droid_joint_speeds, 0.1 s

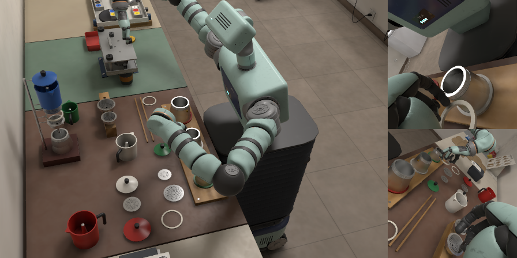R joints 103 97 -66 92 -75 108 87, 470 -332 257, 0 0 -100, 9 100 0, 36, tips 13 6 95, 13 73 95, 5 37 62. L joints 89 72 -61 120 -77 92 84, 380 135 109, 1 -1 -100, 68 73 0, 27, tips 14 -12 91, 13 -67 92, 5 -38 53. Torso joints 147. Base. Camera 655 1101 1177, -23 -67 -70, -96 28 4

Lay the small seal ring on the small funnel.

[0.00, 0.00, 0.00, 0.00, 0.00, 0.00, 0.00, 0.55, 0.000, 0.000, 0.000, 0.000, 0.000, 0.000, 0.000, 0.000, 0.000, -0.23, 0.81, 0.17, 0.41, 0.25, 0.22, -0.61, 0.84, 0.000, 0.000, 0.000, 0.000, 0.000, 0.000, 0.000, 0.000, 0.000, 0.000, 0.000, 0.000, 0.00]
